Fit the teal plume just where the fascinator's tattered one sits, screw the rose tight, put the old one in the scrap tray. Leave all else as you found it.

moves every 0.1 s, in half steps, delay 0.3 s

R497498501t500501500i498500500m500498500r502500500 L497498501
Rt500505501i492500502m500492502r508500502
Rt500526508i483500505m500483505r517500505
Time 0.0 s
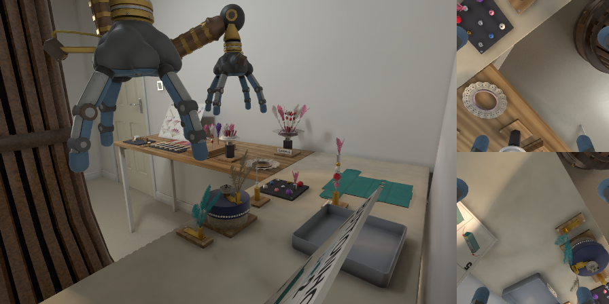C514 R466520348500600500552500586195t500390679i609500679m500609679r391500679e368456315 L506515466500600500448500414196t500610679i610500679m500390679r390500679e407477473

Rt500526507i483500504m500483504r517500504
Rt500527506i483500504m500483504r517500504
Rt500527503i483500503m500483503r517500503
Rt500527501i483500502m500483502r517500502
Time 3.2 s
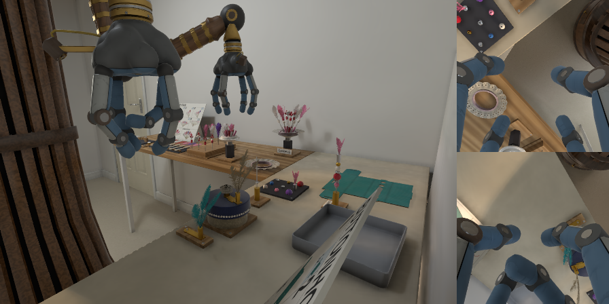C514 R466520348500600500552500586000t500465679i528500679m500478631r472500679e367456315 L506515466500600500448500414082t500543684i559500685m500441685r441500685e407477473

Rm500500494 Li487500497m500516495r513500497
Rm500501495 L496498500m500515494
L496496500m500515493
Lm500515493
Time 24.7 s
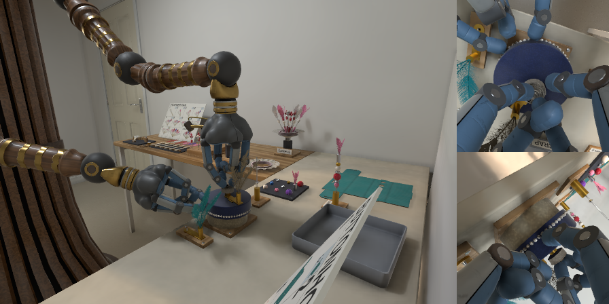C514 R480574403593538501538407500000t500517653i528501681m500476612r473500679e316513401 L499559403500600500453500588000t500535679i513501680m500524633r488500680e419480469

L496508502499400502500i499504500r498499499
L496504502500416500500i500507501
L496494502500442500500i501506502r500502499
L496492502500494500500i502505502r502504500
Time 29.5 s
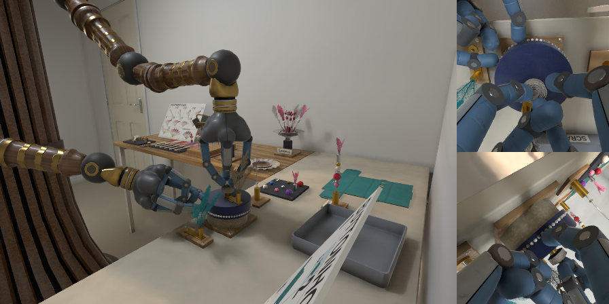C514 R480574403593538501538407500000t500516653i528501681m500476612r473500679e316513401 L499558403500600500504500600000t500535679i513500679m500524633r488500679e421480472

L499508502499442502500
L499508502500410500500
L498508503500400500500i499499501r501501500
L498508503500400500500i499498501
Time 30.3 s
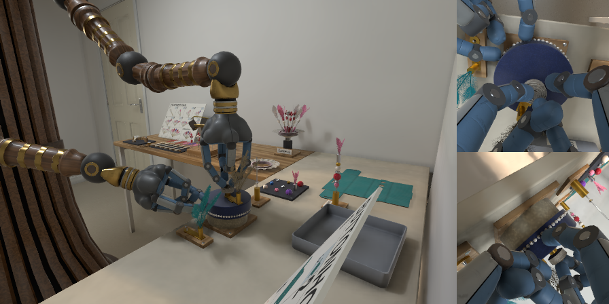C514 R480574403593538501538407500000t500516653i528501681m500476612r473500679e316513401 L499559403500600500470500595000t500535679i512501679m500524633r487500679e420480470

L498510503502400501500
L496510502500400500500
L496504502500416500500
L496496502500442500500i502500499r503500499
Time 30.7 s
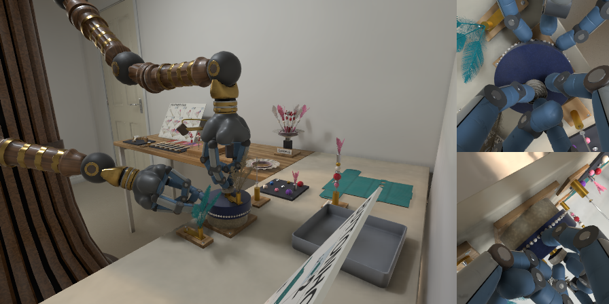C514 R480574403593538501538407500000t500516653i528501681m500476612r473500679e316513401 L499559403500600500412500548000t500535679i511500679m500524633r486500679e418480468

L498494503501494498500i505502500r504500499
L499494502501554498500i502502499
L499496502500588500500i500501500r500499500
L501498503500598500500r499500500
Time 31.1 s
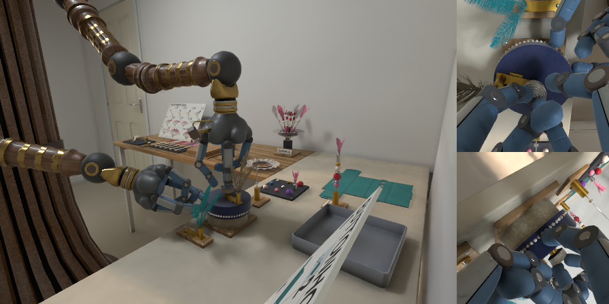C514 R480574403593538501538407500000t500517653i528501681m500476612r473500679e316513401 L499558403500600500401500489000t500535679i511499679m500524633r488500679e416481466

L501500503500598500500r498500500
L499500502499598502500
L499500502502598501500
L501500503500596500500
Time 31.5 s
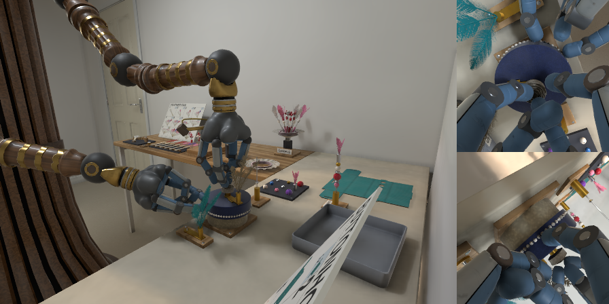C514 R480574403593538501538407500000t500516653i528501681m500476612r473500679e316513401 L499558403501600500411501545000t500535679i513500679m500524633r489500678e417481468

L499498502500596500500
L499498502500598500500
L499500502499598502500
L501506503499580502500
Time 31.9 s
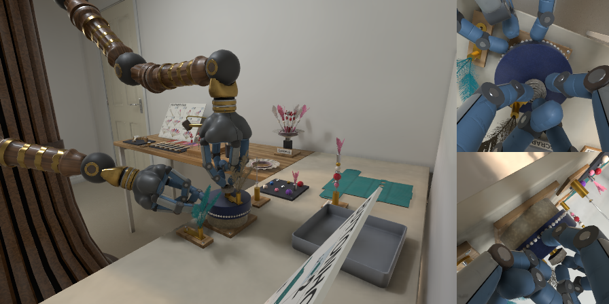C514 R480574403593538501538407500000t500516653i528501681m500476612r473500679e316513401 L499558403500600500466500594000t500535679i513500679m500524633r488500678e419480471

L501512503500554500500
L499512502500504500500
L499508502500444500500r500500501
L499508502500410500500i499500501
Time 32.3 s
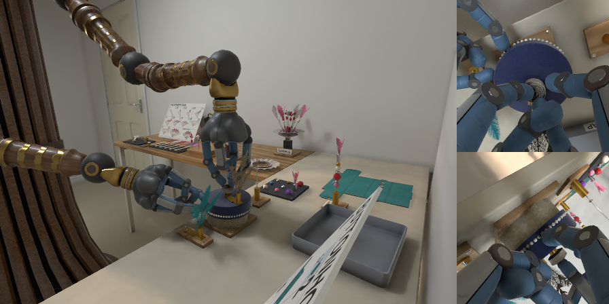C514 R480574403593538501538407500000t500516653i528501681m500476612r473500679e316513401 L499558403500600500536500593000t500535679i513500679m500524633r488500678e422480473

L498508503500400500500i498499501r500501502
L498510503500398500500i498498501
L498510503500400500500i498497500
L498512503500400500500i498497499r499500500
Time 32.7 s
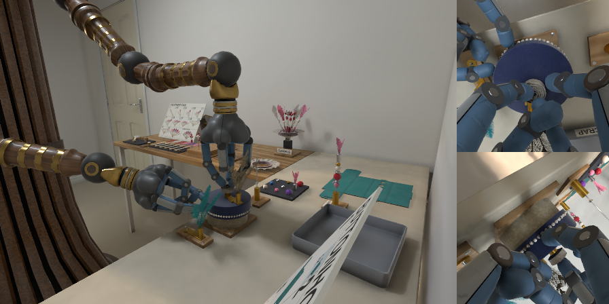C514 R480574403593538501538407500000t500517653i528501681m500476612r473500679e316513401 L499559403500600500508500600000t500535679i513501679m500524633r488500679e421479472

L498512503500398500500
L496512502502400501500
L496510502500400500500
L496510502500400500500
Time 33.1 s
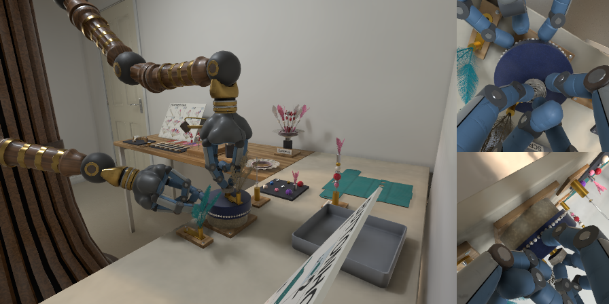C514 R480574403593538501538407500000t500516653i528501681m500476612r473500679e316513401 L499558403500600500437501578000t500535679i512500680m500524633r488501680e419480469

L496506502499416502500i502501499r501499499
L496498502499442502500i505502500r501500498
L496494502500494500500i504502500r502501498
L499494502500554500500i501500500
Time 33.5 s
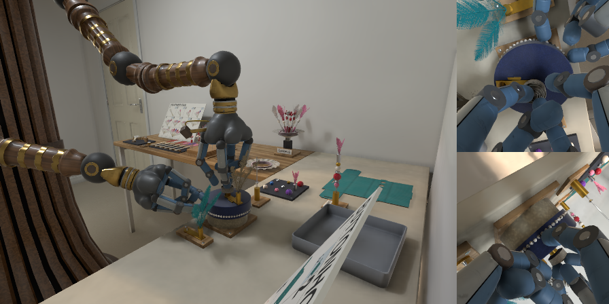C514 R480574403593538500538407500000t500516653i528501681m500476612r473500679e316513401 L499558403501600500401500513000t500535679i511499679m500524633r487500680e417480466

L501496503500568500500i498500500r500500501
L501498503498538499500r499500501
L499500502i498500500
hold
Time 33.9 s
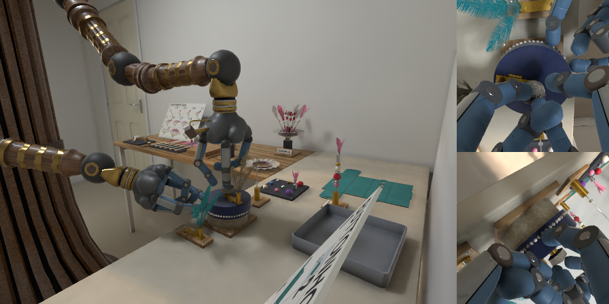C514 R480574403593538501538407500000t500517653i528501681m500476612r473500679e316513401 L499558403500600500400500509000t500535679i515501679m500524633r489500678e416480466

hold
L499500502500542500500
L499500502500584500500
L501498503500596500500
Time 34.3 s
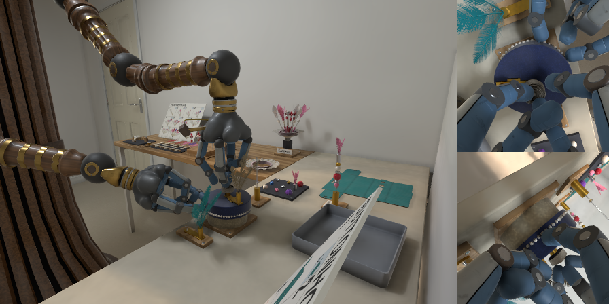C514 R480574403593538501538407500000t500516653i528501681m500476612r473500679e316513401 L499558403500600500403500526000t500535679i512500679m500524633r488500679e416481467

L501498503500598500500
L501500503500598500500
L499500502500598500500
L499498502500598500500
